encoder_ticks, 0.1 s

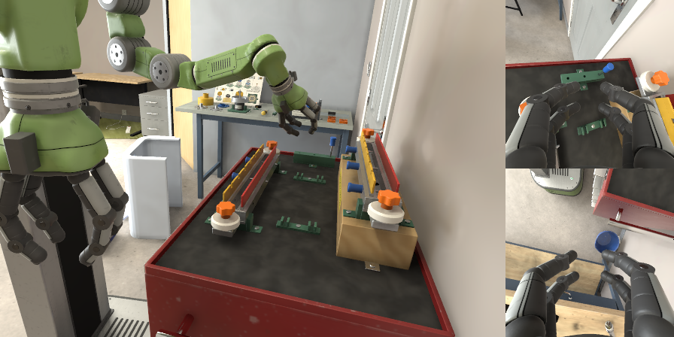R joints 49 -14 90 38 117 152 59, 359 -519 1100, 0 0 -100, 99 14 0, 35, tips 19 -26 147, 18 26 147, -18 25 147, -18 -25 147. L joints -23 3 63 42 107 110 -36, 637 121 1096, 46 46 -76, 88 -37 30, 29, tips 19 23 147, 18 -22 147, -18 -23 147, -18 22 147. Torso joints 843. Base. Camera 583 -791 1315, -9 92 -37, 99 12 5
2607,1885,3075,2483,3374,3775,2724,35,19,-26,147,18,26,147,-18,25,147,-18,-25,147,1781,2085,2765,2526,3265,3305,1642,29,19,23,147,18,-22,147,-18,-23,147,-18,22,147,843,0,0,2048

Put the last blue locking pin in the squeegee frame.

2607,1885,3076,2482,3374,3776,2723,36,19,-26,147,18,26,147,-18,25,147,-18,-26,147,1799,2182,2690,2446,3272,3242,1593,29,19,23,147,18,-22,147,-18,-23,147,-18,22,147,843,0,0,2048
